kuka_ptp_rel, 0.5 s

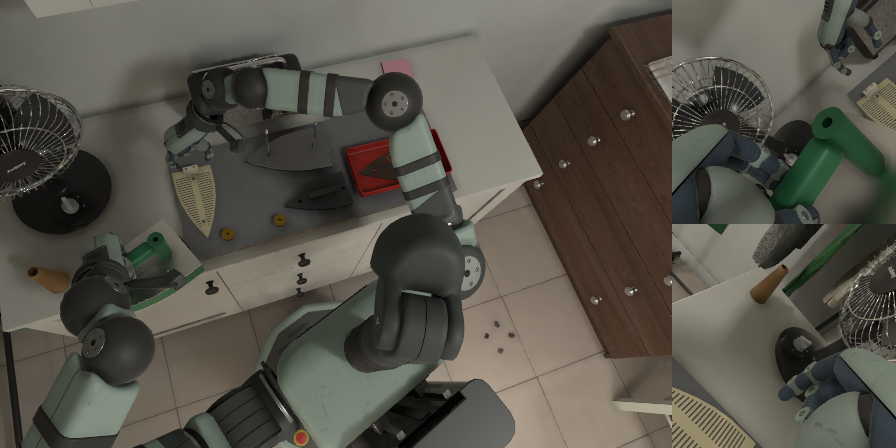R joints 124 13 60 77 31 -38 -72, 542 32 173, -6 1 -100, 33 95 -1, 34, tips 12 7 104, 12 71 105, 5 37 62, -9 34 55. L joints 171 52 63 127 78 -27 -23, 375 219 304, 0 0 -100, -99 12 0, 18, tips 14 -25 104, 15 -56 105, 4 -54 105, -11 -52 102. Torso joints 631. Base. Camera 87 116 1016, 20 -27 -94, -60 -79 10

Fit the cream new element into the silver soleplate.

R: PTP_REL {A1 -6.50, A2 -3.60, A3 -3.63, A4 -8.36, A5 -3.65, A6 -0.75, A7 -3.34}
R: GRIP(33.9)
L: GRIP(2.5)
